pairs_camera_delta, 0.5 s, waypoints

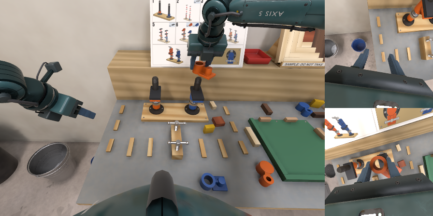R 139 -159 512, 3 38 93, 100 4 -4, 42. L -259 15 444, 18 30 94, 94 24 -25, 56. Base. Head 0 44. Camera 501, 0 -72 -69

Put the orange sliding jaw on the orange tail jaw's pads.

R: position x=-141 y=+14 z=+0 rotation rx=+0.3 ry=+23.6 rz=+22.9 grip=-8 | L: position x=+0 y=+0 z=+0 rotation rx=+0.1 ry=+0.0 rz=+0.0 | base forward=+0 left=+0 turn_left=+0.0
